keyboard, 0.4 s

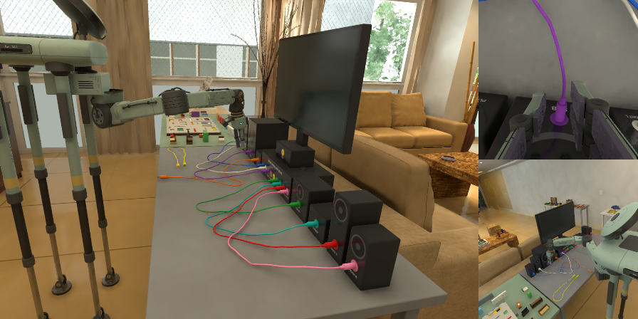R 26 397 1442, 17 98 6, -35 0 94, 26. Base. Camera 487, 1 32 95, 100 -4 0

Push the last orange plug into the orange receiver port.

> a52 r1 s43 k1 q27 j1
